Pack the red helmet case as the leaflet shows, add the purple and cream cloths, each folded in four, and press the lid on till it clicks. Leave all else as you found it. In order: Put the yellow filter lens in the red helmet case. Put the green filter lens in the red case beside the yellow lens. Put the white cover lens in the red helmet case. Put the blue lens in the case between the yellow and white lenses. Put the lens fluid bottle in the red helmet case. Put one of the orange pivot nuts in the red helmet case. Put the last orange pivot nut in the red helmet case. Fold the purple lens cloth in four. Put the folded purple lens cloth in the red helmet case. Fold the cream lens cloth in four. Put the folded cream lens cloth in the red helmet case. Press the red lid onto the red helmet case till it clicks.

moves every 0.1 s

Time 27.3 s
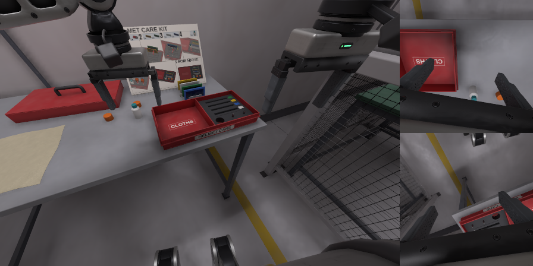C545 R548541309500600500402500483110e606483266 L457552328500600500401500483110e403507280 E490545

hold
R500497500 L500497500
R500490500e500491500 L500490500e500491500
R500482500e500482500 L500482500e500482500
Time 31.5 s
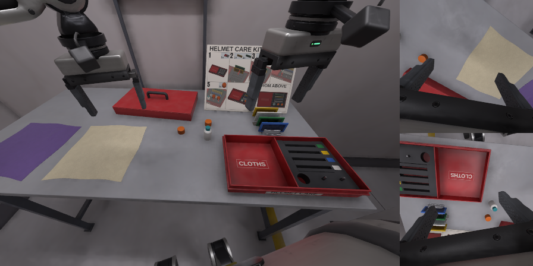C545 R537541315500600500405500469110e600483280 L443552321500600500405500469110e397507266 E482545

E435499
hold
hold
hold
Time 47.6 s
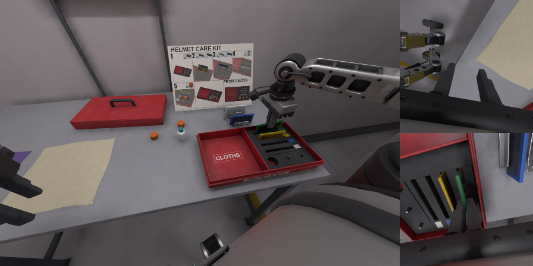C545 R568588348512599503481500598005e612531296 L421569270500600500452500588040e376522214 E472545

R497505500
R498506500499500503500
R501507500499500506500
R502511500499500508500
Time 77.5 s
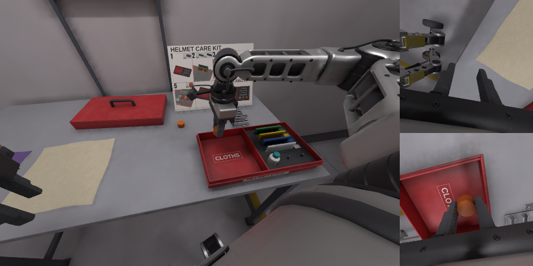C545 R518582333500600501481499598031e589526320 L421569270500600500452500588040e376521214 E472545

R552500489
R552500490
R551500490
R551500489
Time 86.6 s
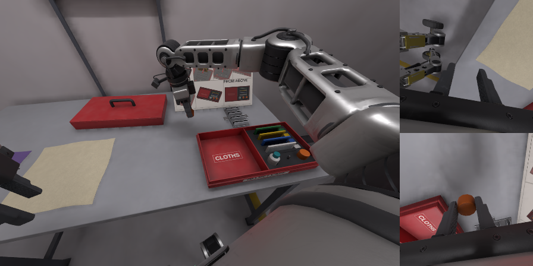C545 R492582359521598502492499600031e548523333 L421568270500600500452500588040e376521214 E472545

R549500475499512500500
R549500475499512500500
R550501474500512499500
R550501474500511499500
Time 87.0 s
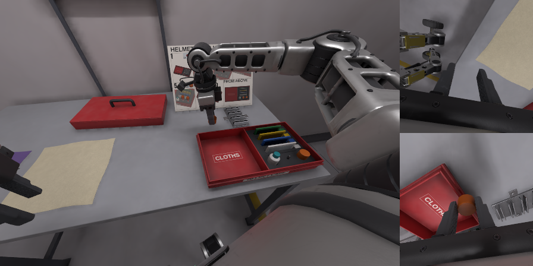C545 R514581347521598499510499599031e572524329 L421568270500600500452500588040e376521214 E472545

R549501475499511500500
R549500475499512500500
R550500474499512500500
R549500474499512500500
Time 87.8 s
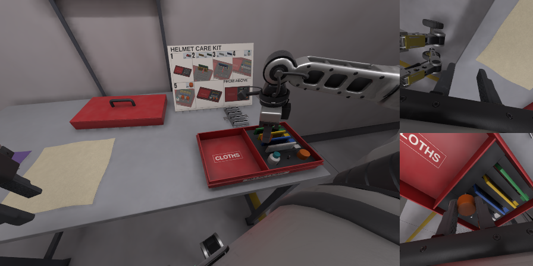C545 R557582325518598491544500590031e611531297 L421569270500600500452500588040e376521214 E472545

R546501477500511499500e524514447
R540504479500510499500
R525513487
R511520494499502500500
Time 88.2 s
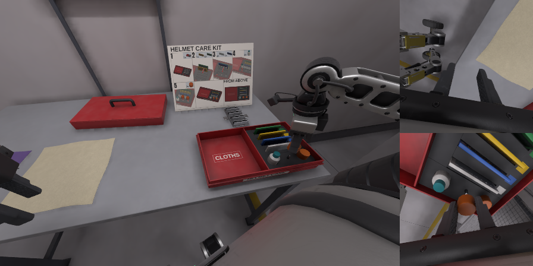C545 R574584317517598489555500583031e619536277 L421568270500600500452500588040e376521214 E472545

R503514499500501500500
hold
hold
hold
hold
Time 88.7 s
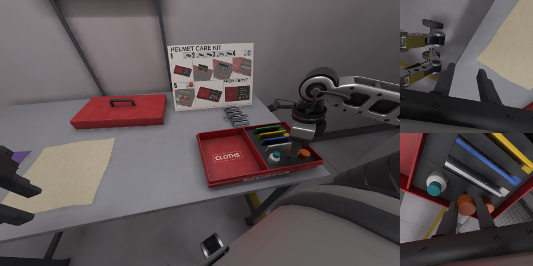C545 R575588316517598489556500583031e620536275 L421568270500600500452500588040e376521214 E472545

hold
hold
R499500501
hold
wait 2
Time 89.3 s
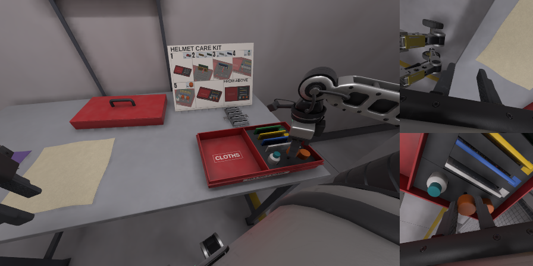C545 R575588317517598489556500583031e620536276 L421568270500600500452500588040e376521214 E472545

R500505499
R501510498
R501511499
R500510500
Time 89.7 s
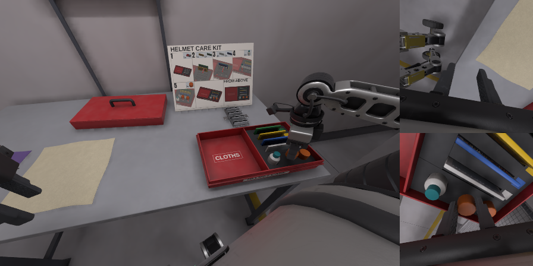C545 R575591316517598489556500583031e620535275 L421568270500600500452500588040e376521214 E472545

R500510500
R500509500500500500510
R500506500500500500509
R500502500
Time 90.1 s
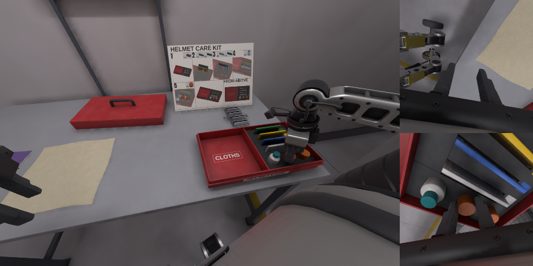C545 R575594316517598488556500583031e620535276 L421568270500600500452500588040e376521214 E472545

hold
hold
hold
hold
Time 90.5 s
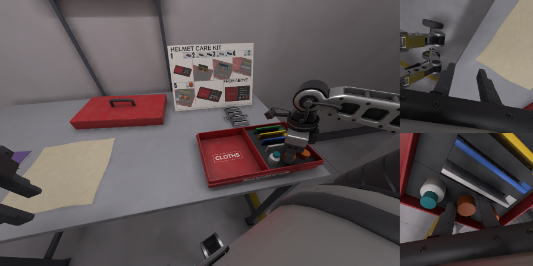C545 R575595316517598489556500583040e620535275 L421568270500600500452500588040e376521214 E472545

hold
R500483500 L488507518500506500500
R498469500 L477513536500513500500
R485472501500498500500 L473516543500515500500
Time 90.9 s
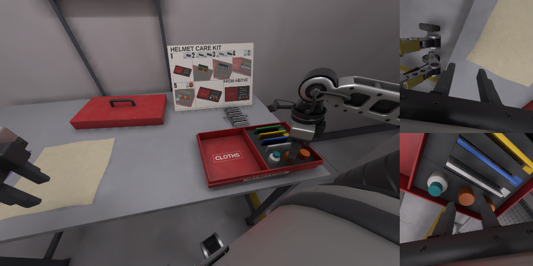C545 R574586316517598489556500583040e620535275 L415572280501600500463500593040e377523218 E472545

R471482501500496501500 L472516543500515501500
R459492504500494502500 L472516542500515501500e506503525
R451498506500493502500 L473516542500515500500
R447500504500493502500 L472515543501515500500
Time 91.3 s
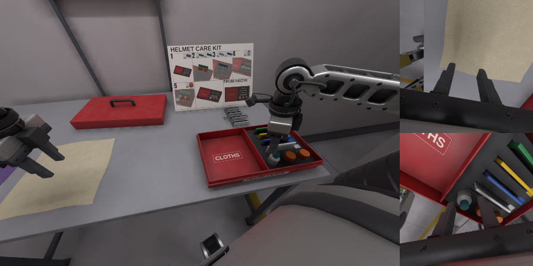C545 R555583318516598491547500588040e614532292 L403579299501600499485501599040e379526229 E472545

R445500501501492503500 L474515540501514500500
R446499496501492503500 L484509525501509501500
R448500492500493503500e461490542
R449500489500493503500e459488538
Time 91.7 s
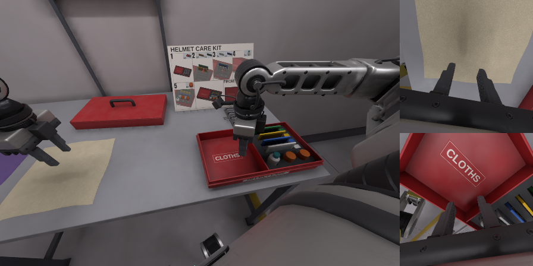C545 R531583316513599493537501593040e598529313 L397583307500600500496500600040e382528237 E472545

R450499490501492503500
R449500493501492503500
R448500496501493504500
R448500497500493503500
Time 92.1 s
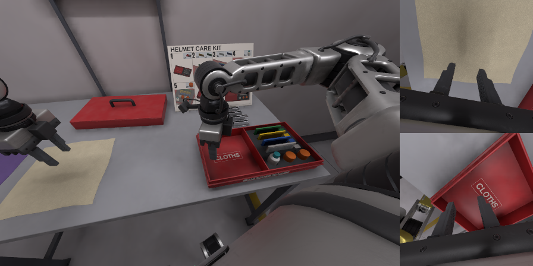C545 R508583313510599496526501597040e577525327 L397582307500600500496500600040e382528237 E472545

R448499497500492503500
R448499497501492503500e450495512
R448500497501492503500e451495508
R448500498501492503500
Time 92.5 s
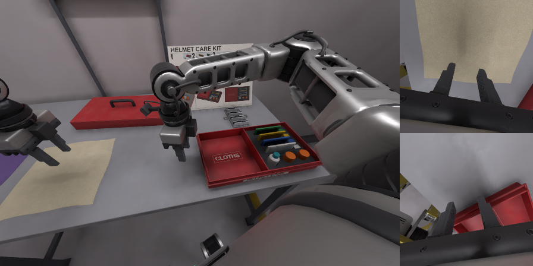C545 R485583311506600498514501599040e553524333 L397583307500600500496500600040e382528237 E472545

R448500498501492503500
R448500498501493503500
R448499497501493504500
R448499497501492504500
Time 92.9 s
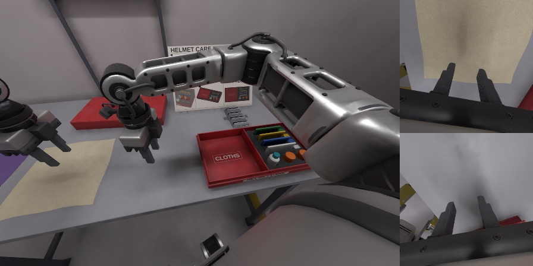C545 R462583310502600499502501600040e532525331 L397583307500600500496500600040e382528237 E472545

R451500498501492503500
R470500499
hold
hold
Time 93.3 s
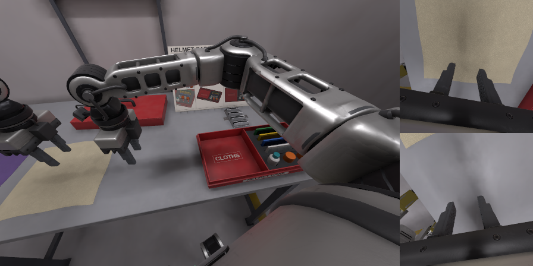C545 R451583309501600500497500600040e520525328 L397583307500600500496500600040e382528237 E472545

hold
R500500501
hold
B499500502
R500500500 B499500508
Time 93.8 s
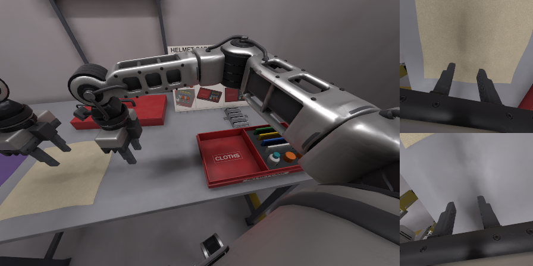C545 R451583309500600500497500600040e521525328 L397583307500600500496500600040e382528237 E472545

B499500516
B499500525
L499500500 B498500533
L499500499 B497500541
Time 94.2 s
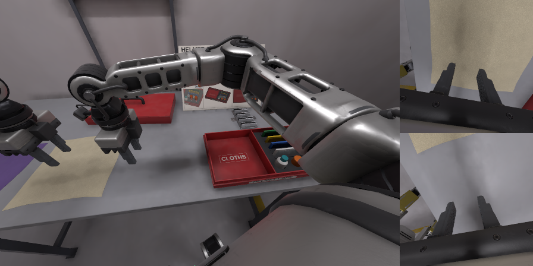C545 R451583309500600500497500600040e521525328 L397583307500600500496500600040e382528237 E472545

R499500499 B497500549
B497500556
B496500561
B496500566
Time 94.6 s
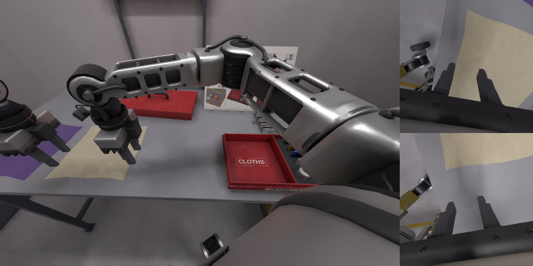C545 R451583309500600500497500600040e520525328 L397583307500600500496500600040e382528236 E472545

R500500500500499500500 L500500499 B496499571
R500500500 B496499575
B495500577
B495500579
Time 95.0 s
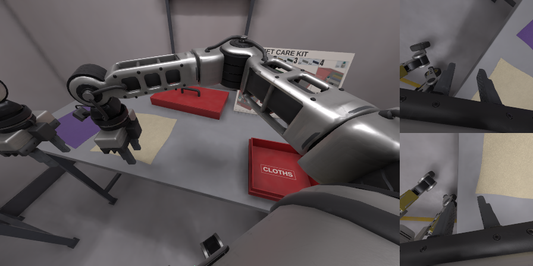C545 R451583309501600500496500600040e520525328 L397583307500600500496500600040e382528236 E472545

B495500580
B495500580
B495499579
B495499577
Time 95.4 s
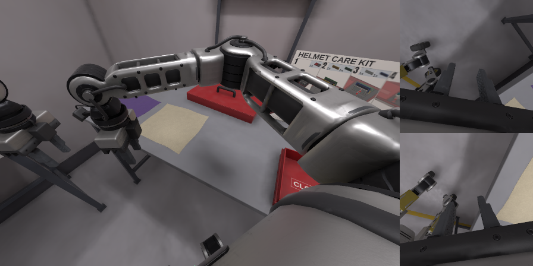C545 R451583309501600500496500600040e520525328 L397583307500600500496500600040e382528236 E472545

L500499500 B496500574
B496500571
B496500567
B496500561
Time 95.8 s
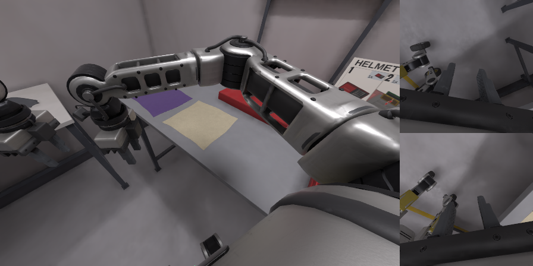C545 R451583309501600500496500600040e520525328 L397583307500600500496500600040e382528236 E472545

B497500554
B497499548
B498500541
L501500501 B498500533
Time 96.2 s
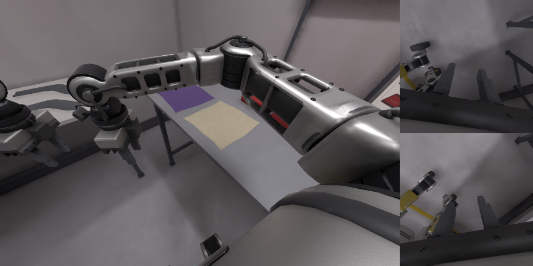C545 R451583309500600500496500600040e520525328 L397583307500600500496500600040e382528236 E472545

B498500524
R501500501 B499500516
R501500501500501500500 L501500501 B500500508
B503500502
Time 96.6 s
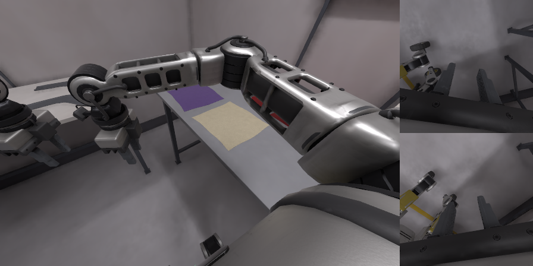C545 R451583309501600500496500600040e521525328 L397583307500600500496500600040e382528237 E472545

B510500499
B519500499
L500501501 B528500500
B536500501
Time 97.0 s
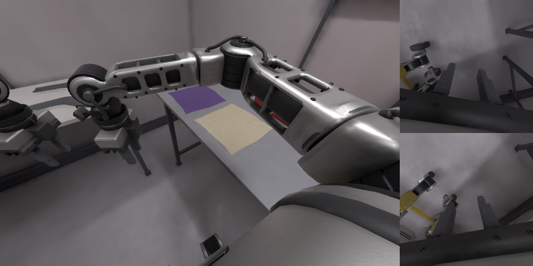C544 R451583309500600500497500600040e520525328 L397583307500600500496500600040e382528237 E472545

B543500501
B550500500
B556500500
B561500501
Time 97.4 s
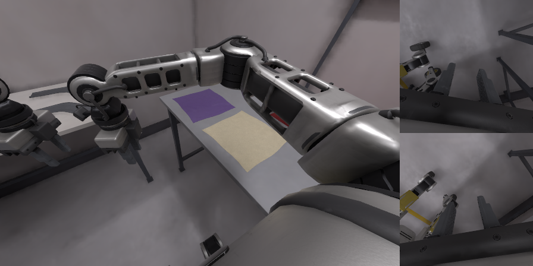C545 R451583309500600500497500600040e520525328 L397583307500600500496500600040e382528237 E472545

R500500500 B564500501
B566500500
B567500500
B568500500
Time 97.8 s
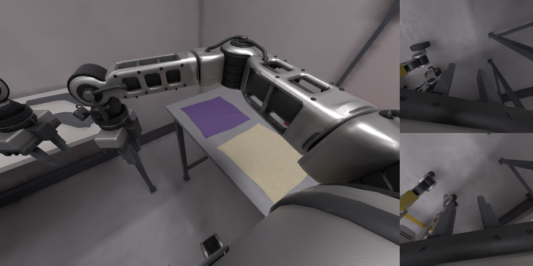C545 R451583309501600500497500600040e520525328 L397583307500600500496500600040e382528237 E472545

B567500501
B564500501
B561500500
B557500500
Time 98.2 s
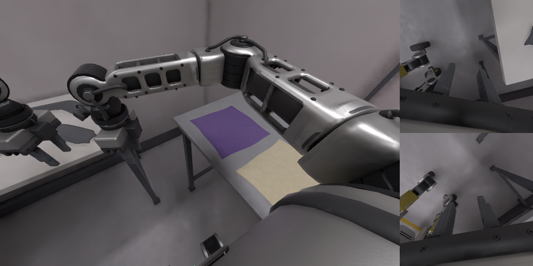C545 R451583309501600500497500600040e521525328 L397583307500600500496500600040e382528237 E472545

B551500500
B544500500
B537500500
B529500501
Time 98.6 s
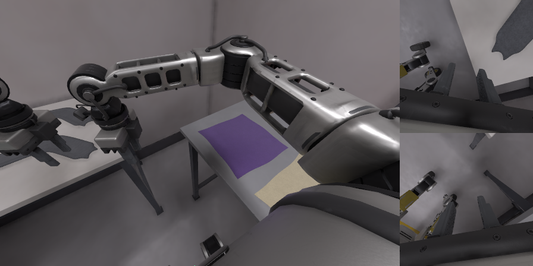C545 R451583309501600500497500600040e521525328 L397583307500600500496500600040e382528237 E472545

B521500501
B512500500
B504500499
B500500494
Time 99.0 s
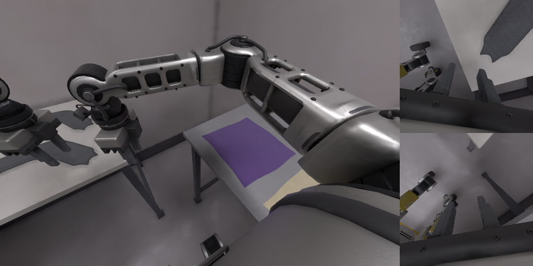C545 R451583309501600500497500600040e521525328 L398583307500600500496500600040e382528237 E472545

B500500486
B501500477
R501500501 B502500468
R501500501 B503500460
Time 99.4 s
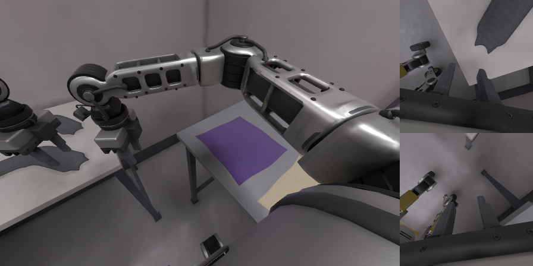C545 R451583309501600500497500600040e521525328 L397583307500600500496500600040e382528237 E472545

L501500501500501500500 B503500452
B503500446
B503500440
R501500500 B503500434
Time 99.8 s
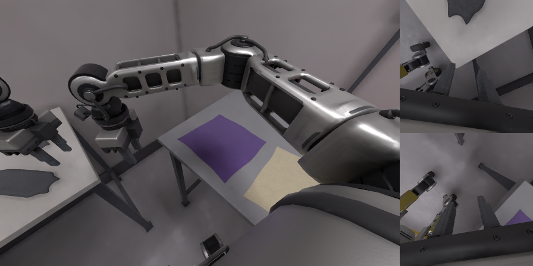C545 R451583310501600500497500600040e521525328 L398583308500600500497500600040e382528237 E472545

B503500429
B504500425
B504500423
B504499421
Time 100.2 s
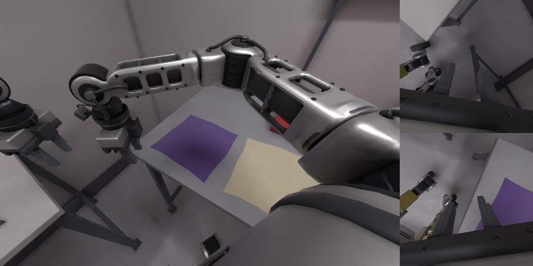C545 R452583310501600500497500600040e521525328 L398583308500600500497500600040e382528237 E472545

B504499420
L501499501 B504500420
B503500421
B503500424
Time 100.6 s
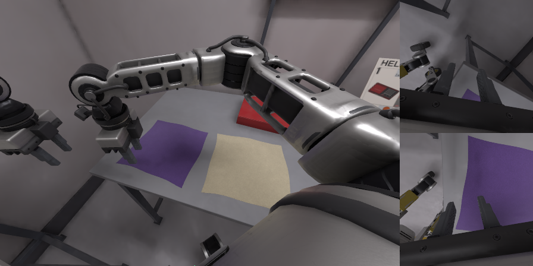C545 R452583310501600500497500600040e521525328 L398583308500600500497500600040e383528237 E472545

B504500427
B504500430
B503499435
L500500499 B502499441
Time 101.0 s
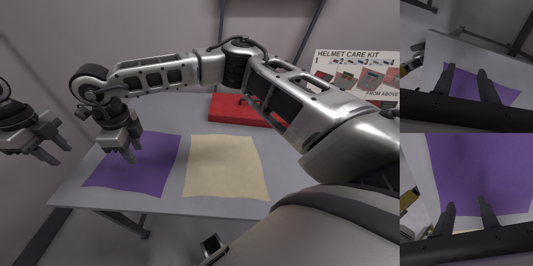C545 R452583310501600500497500600040e521525328 L398583308500600500497500600040e383528237 E472545

B502500448
B502500455
B502500462
L500500499 B502500470
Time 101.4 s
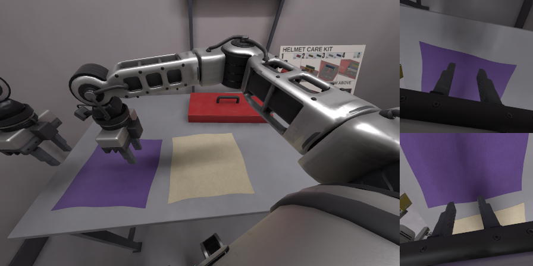C545 R452583310500600500497500600040e521525328 L398583308500600500497500600040e382528237 E472545

R499500499 B501500479
B501500488
L499500499
hold
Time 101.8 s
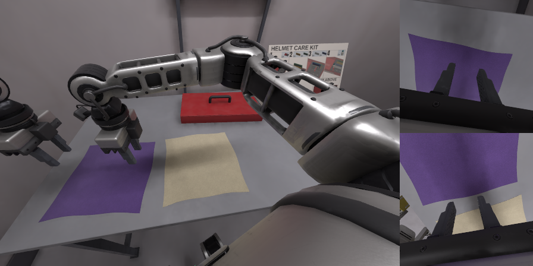C545 R451583309500600500497500600040e521525328 L397583307500600500497500600040e382528237 E472545

hold
hold
hold
R501520499 L500520497
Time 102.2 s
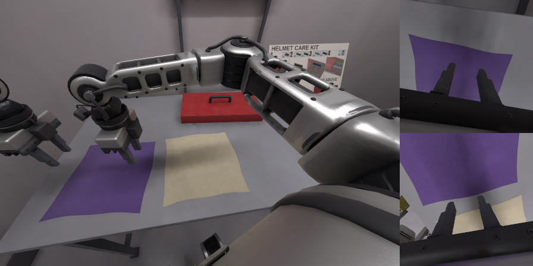C545 R451584309500600500497500600040e521525328 L397584307500600500497500600040e382528237 E472545

R501539499500499500500 L501539494500499500500
R501542499 L500543493
R501535499500499501500 L501535494
R501526499 L501526496
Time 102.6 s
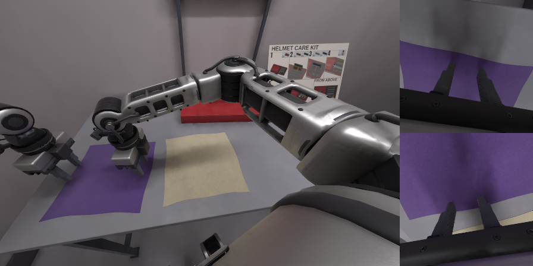C545 R452601309500600500495500600040e520534328 L398601304500600500496500600040e381536235 E472545

R500517500 L500518499
R500509500 L500510500
R500503499500500500490 L500503500500500500490
L500502500500499500500
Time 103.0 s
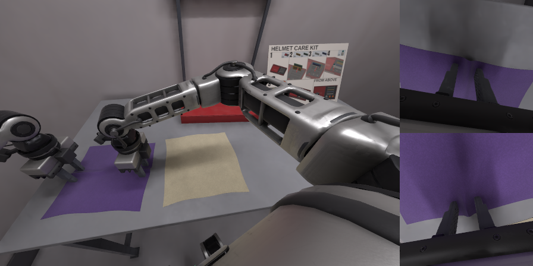C545 R452604309500600500495500600030e520536328 L398604305500600500496500600030e381538235 E472545

R500503500500499500490 L500502500500499500490
L500503500500499499500
R500503501500499500490 L500503500500499499490
hold
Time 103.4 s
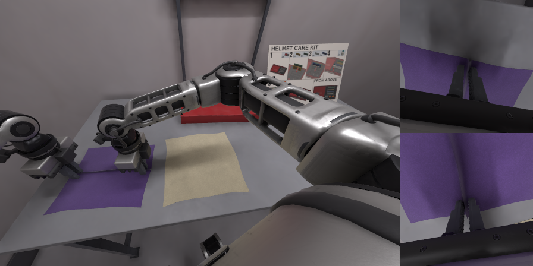C545 R452604309500600500494500600010e520536328 L398604305500600501494499600010e381538235 E472545

R501503500500499499495 L500503500499499500495
R501503500500499499495 L500503500499499500495
L500502500500499500500
R500503500500499500500
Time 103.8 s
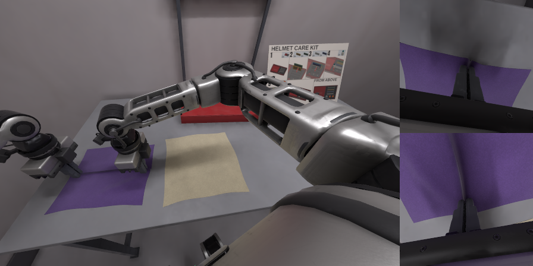C545 R452604309500600500493500600002e520536328 L398604305500600500493500600002e381538235 E472545

hold
hold
R501499500 L500499499
R501480495 L500479494e496487493
R501457490 L500456490500499500500e494477489
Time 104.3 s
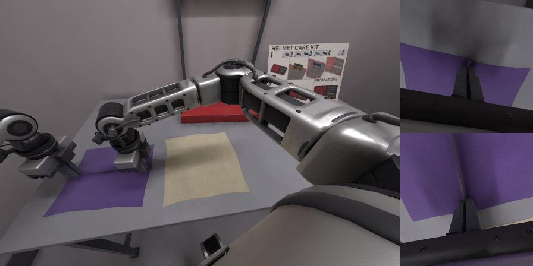C545 R452600308500600500492500600002e520534328 L398600303500600500493500600002e381535233 E472545

R501445488 L501445487
R501446487 L501447487
R501452486 L501452487
R501458484 L501457484
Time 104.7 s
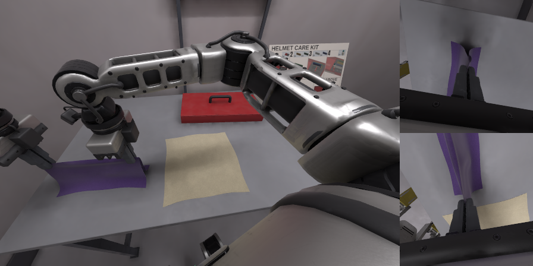C545 R452577302500600500492500600002e520522327 L398577298500600501492499600002e379526228 E472545

R502471476 L502471476
R503486468 L502486468
R503500464 L503500463e494499469
R502509465 L503509466e495503469
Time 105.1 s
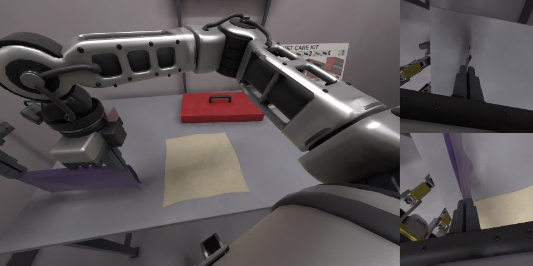C545 R453570289500600501492499600002e516518325 L399570285500600500492500600002e376524217 E472545

R502517482 L501517483e498506485
R500522504 L499523503e500508503
R498527522 L499527522e502506519
R497529531 L498529531e504509529
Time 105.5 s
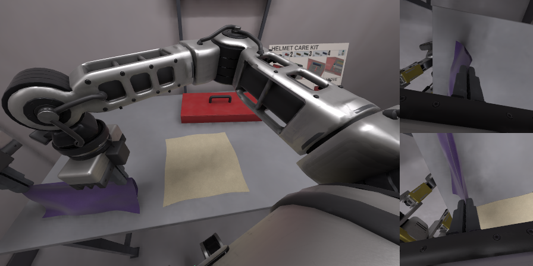C545 R453579289500600500492500600002e515522325 L400579284500600500492500600002e376527216 E472545

R498529534 L497529534e506510532
R498529535 L497529534
R497529535 L497529534
R497529534 L497529534
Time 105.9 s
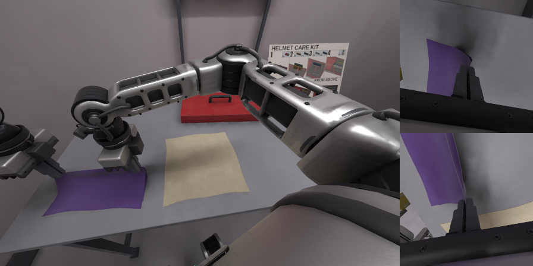C545 R452592304500600500492500600002e520529328 L398592299500600500492500600002e379532230 E472545

R498529534 L497529534
R498527531500500500515 L497527532500500500515
R499516519 L499516520
R499504506500500500528 L500504507501500500525
